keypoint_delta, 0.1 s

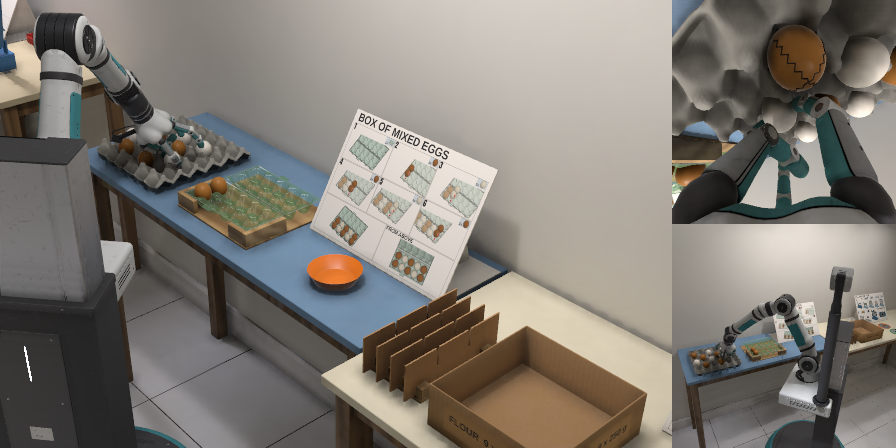R -420 1082 2259, 37 87 33, 65 -49 58, 104, tips 0 28 100, 27 -9 151, 45 61 146, -45 61 146, -25 -8 150. Base. Camera 1137, 0 50 87, 100 0 0

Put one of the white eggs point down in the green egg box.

R501490502503499502497503496t500500500i494501498m500501500r500501500l506501498
